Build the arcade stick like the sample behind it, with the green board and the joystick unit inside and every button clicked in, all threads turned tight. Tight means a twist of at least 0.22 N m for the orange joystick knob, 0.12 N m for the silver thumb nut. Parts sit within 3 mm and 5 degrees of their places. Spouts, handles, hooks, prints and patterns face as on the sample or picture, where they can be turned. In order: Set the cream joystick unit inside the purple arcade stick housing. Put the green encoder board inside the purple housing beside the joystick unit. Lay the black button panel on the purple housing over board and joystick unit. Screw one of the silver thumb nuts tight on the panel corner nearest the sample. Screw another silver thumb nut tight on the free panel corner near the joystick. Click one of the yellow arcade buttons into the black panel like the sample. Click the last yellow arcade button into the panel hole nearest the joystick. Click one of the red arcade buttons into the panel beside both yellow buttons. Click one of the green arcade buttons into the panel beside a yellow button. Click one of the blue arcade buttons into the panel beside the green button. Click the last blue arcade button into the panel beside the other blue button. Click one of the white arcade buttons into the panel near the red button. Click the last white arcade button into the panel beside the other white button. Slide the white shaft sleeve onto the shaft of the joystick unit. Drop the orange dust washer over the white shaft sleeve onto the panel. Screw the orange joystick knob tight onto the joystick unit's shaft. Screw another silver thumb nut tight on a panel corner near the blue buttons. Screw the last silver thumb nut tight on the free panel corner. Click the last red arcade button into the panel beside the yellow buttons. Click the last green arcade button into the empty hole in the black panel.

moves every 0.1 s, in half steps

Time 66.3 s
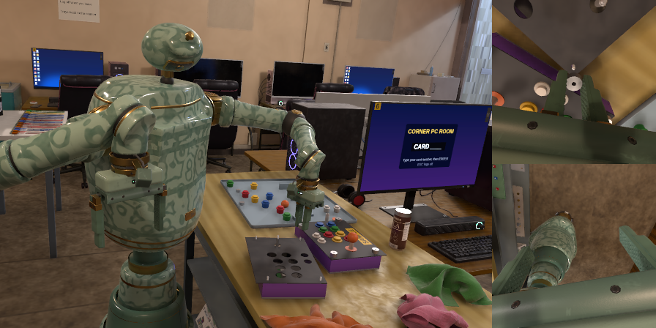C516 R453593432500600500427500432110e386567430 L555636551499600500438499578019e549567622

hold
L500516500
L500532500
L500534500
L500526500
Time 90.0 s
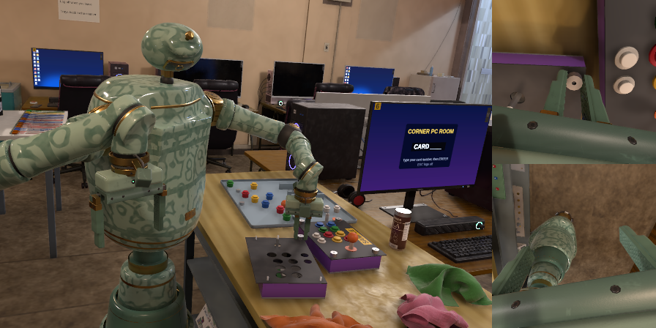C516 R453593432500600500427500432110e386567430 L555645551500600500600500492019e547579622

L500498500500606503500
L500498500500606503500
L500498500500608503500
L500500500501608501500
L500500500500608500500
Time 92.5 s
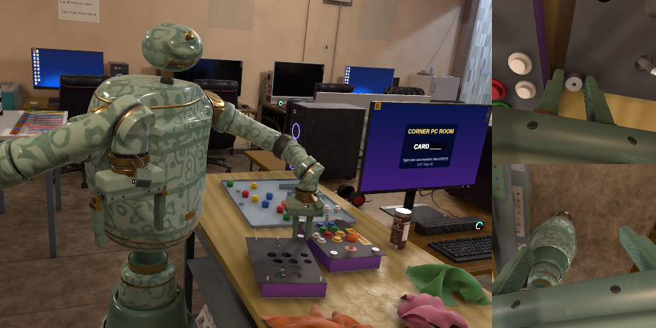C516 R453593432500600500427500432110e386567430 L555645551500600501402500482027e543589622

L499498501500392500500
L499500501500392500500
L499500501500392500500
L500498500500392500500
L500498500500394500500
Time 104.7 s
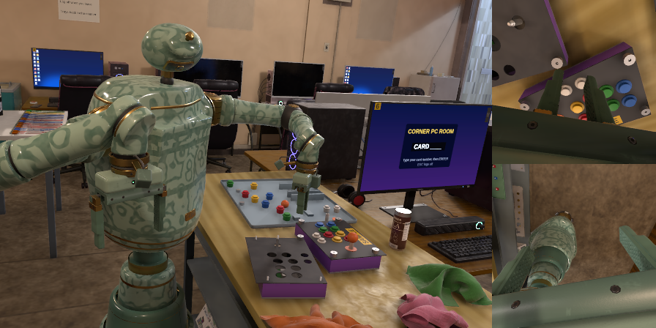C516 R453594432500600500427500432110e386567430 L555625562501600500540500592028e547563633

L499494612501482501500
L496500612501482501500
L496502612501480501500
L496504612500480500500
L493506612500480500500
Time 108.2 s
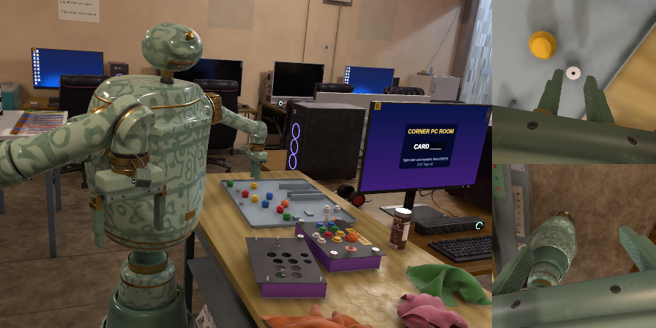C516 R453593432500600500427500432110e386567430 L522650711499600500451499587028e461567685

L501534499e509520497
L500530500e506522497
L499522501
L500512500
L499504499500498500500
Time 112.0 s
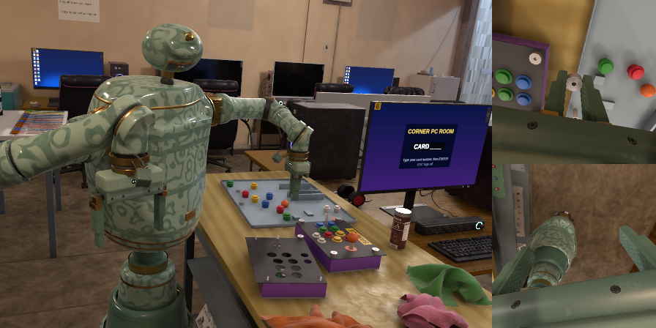C516 R453593432500600500427500432110e386567430 L552627594500600501475499597019e530562662

L445498405499506501500
L443500405500506500500
L440500408500508500500
L437500411499506501500
L435504412497506500500
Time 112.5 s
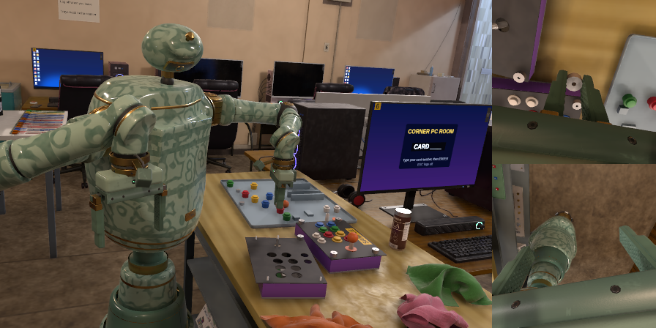C516 R453593432500600500427500432110e386567430 L536627568500600501481499598019e545563638

L434508414497506500500
L435518418499504501500
L444526427
L464532454500502500500
L485534481
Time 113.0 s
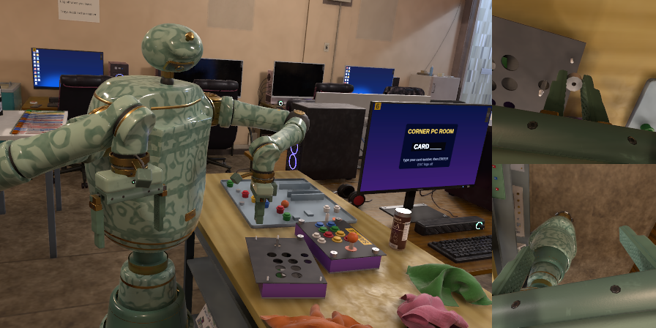C516 R453594432500600500427500432110e386567430 L520633548500600501485499599019e551566612

L497522497497500500500
hold
hold
hold
L500518500
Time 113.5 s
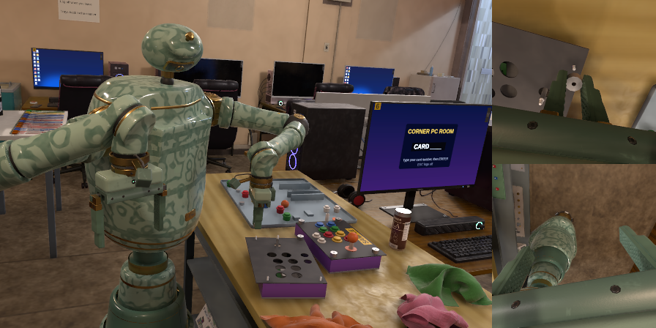C516 R453593432500600500427500432110e386567430 L520636547500600500485500599019e550569612

L500534500e494532503
L500532500
L500524500
L499520501
L499516501
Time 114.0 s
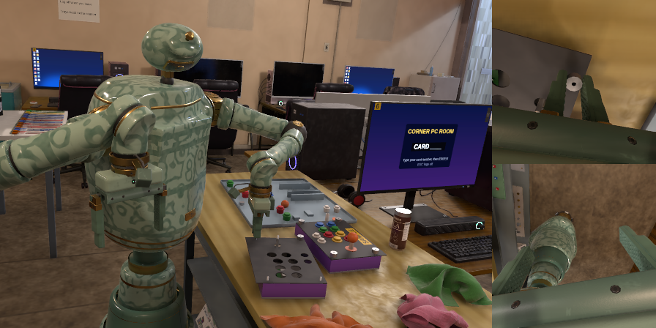C516 R453593432500600500427500432110e386567430 L520643547500600500485500599019e549575612

L500512500
hold
hold
L500502500500544500500
L499502501500590500500
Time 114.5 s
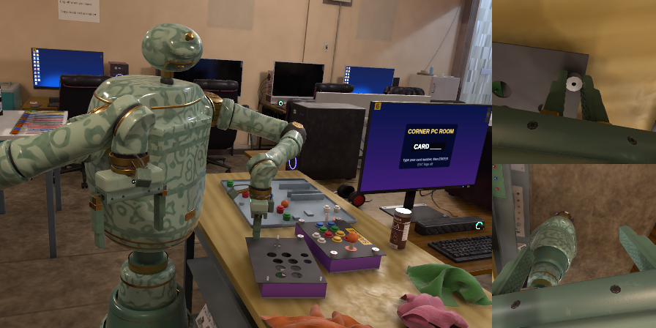C516 R453593432500600500427500432110e386567430 L520644547500600500509500600019e549576612

L499502501500604500500
L500502500500606500500
L500502500500606500500e496518504
L500502500500608500500
L500502500500608500500
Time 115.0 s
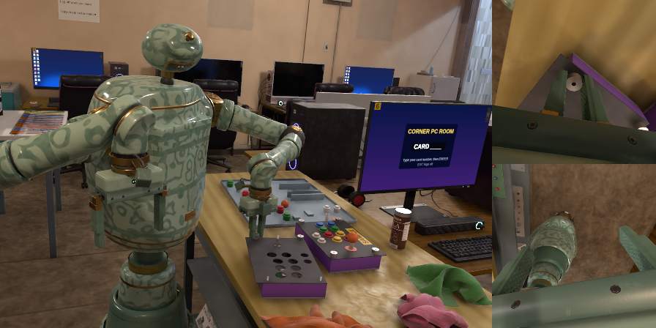C516 R453593432500600500427500432110e386567430 L520644547500600500589500545019e548579613

L500502500500606500500
L500502500500606500500
L499502499500608500500e493518504
L499502499500608500500
L499502499500606500500
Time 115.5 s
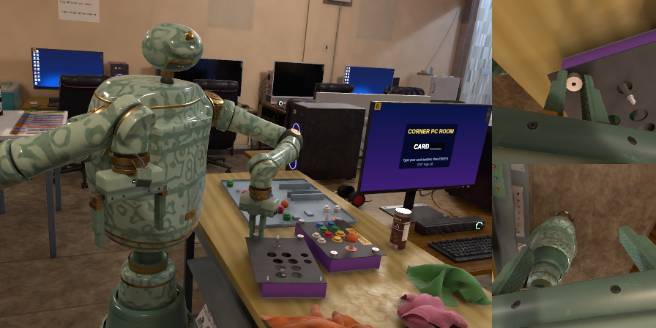C516 R453593432500600500427500432110e386567430 L520644547500600500586500448019e547582614

L499502499500606500500
L499502499500608500500
L499502499500606500500e494518503
L499502499500606500500
L499502499500608500500
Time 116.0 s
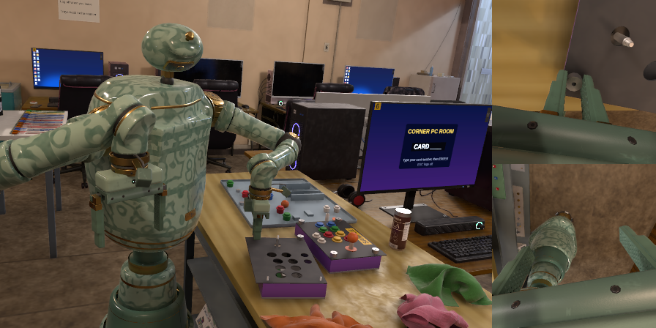C516 R453593432500600500427500432110e386567430 L520644547500600500501500400019e546586615

L499502499500608500500
L499502499500608500500
L499502499500606500500e491520503
L499502499500606500500
L497502500500608500500
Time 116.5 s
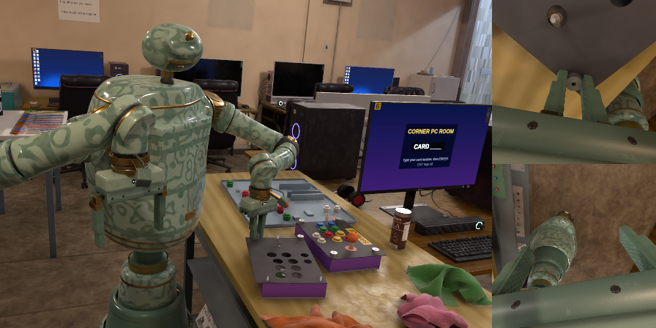C516 R453593432500600500427500432110e386567430 L520645547500600500416500447019e544589615

L497502500500606500500
L497502500500606500500
L497502500500608500500e490520501
L497502500500608500500
L497502500500606500500
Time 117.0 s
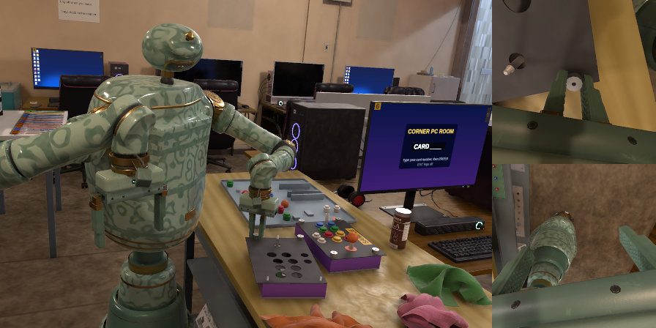C516 R453593432500600500427500432110e386567430 L520645547500600500410500544019e542593616

L497502500500598500500
L497502500500562500500
L499502499500522500500
hold
hold
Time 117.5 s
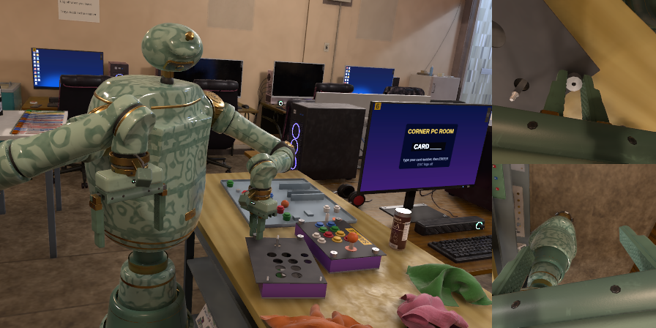C516 R453593432500600500427500432110e386567430 L520645547500600500432500574019e542594616

L500500500500496500510
L500500500500484500508
L500500500500448500500
L499498501500412500500e503494500
L499498501500396500500
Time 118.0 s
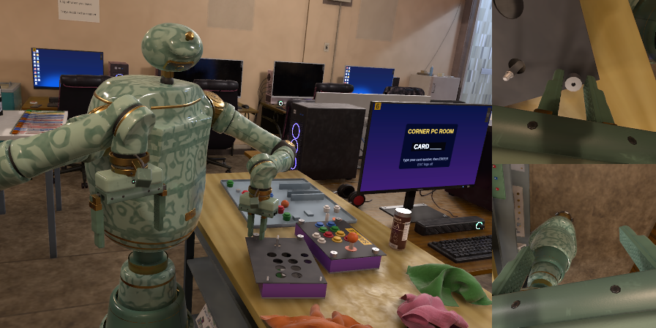C516 R453593432500600500427500432110e386567430 L520645547500600501406500534027e542593615

L500498500500394500500
L500500500500394500500
L500500500500394500500
L500498500500392500500
L501498501500394500500e504492499
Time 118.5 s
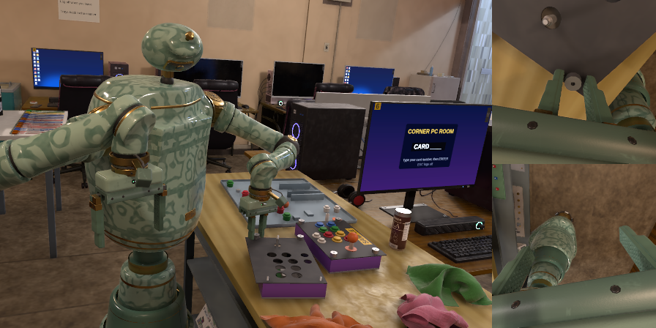C516 R453593432500600500427500432110e386567430 L520644547500600500423500436027e544589615

L499500501500394500500
L499500501500394500500
L500498500500392500500
L500498500500392500500
L500500500500394500500e503490494
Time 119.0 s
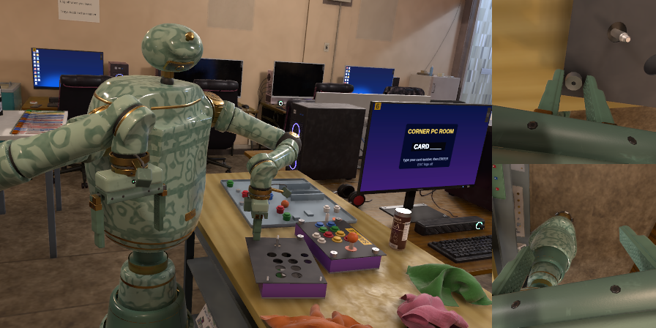C516 R453593432500600500427500432110e386567430 L520644547500600500514500401027e546585615

L499500501501394501500
L499498501501392501500
L500498500500392500500e503490497
L500500500500394500500
L500500500500394500500
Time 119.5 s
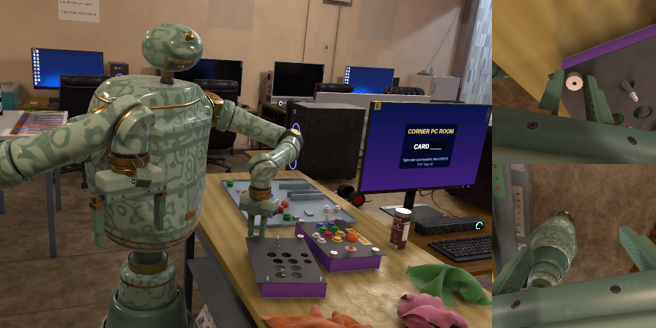C516 R453593432500600500427500432110e386567430 L520645547500600500592500461027e547582614

L500500500500392500500
L499500501500394500500
L500498500500394500500e503492497
L499498501501392501500
L500498500501392501500
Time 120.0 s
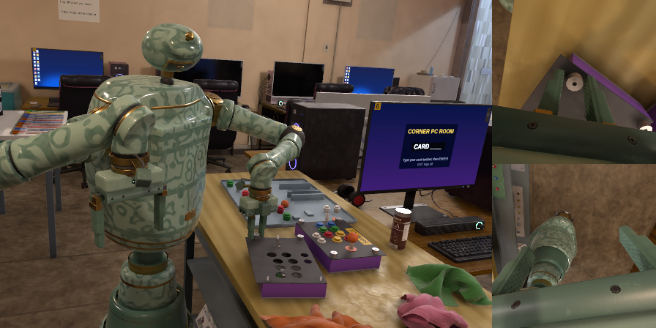C516 R453593432500600500427500432110e386567430 L520644547500600500586500551027e548579613

L500500500500392500500
L499500501500394500500e501494499
L500498500500394500500
L500500500500394500500
L500500500500402500473
